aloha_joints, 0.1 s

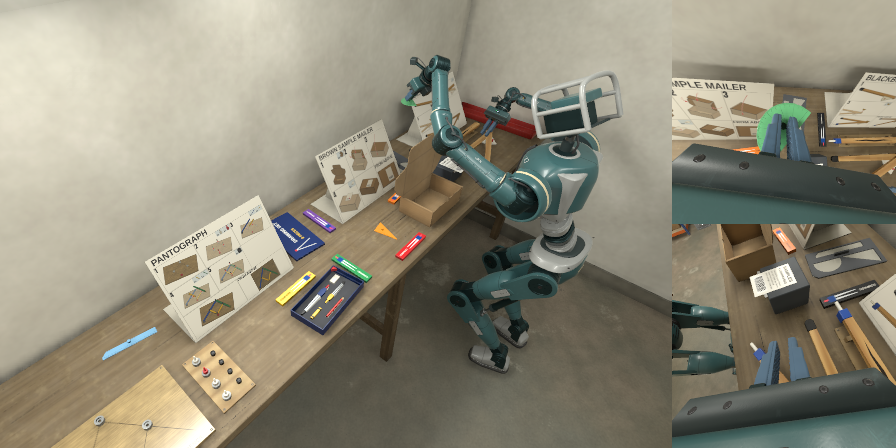R joints 76 73 -67 95 -53 79 -66, 454 -287 160, 7 71 -70, 100 -7 2, 14. L joints 116 17 -75 57 -102 91 33, 631 112 405, 60 -8 -80, -13 -99 0, 9. Torso joints 297. Base. Camera -297 1418 1112, 54 -52 -67, -69 -72 0
[2.027, 0.293, -1.311, 1.002, -1.776, 1.594, 0.577, 0.09, 1.333, 1.276, -1.169, 1.658, -0.917, 1.386, -1.144, 0.12, 0.297, 0.000, 0.000, 0.000]

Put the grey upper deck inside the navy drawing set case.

[2.028, 0.292, -1.311, 1.002, -1.776, 1.595, 0.577, 0.06, 1.333, 1.278, -1.169, 1.660, -0.917, 1.383, -1.143, 0.12, 0.297, 0.004, -0.001, 0.120]
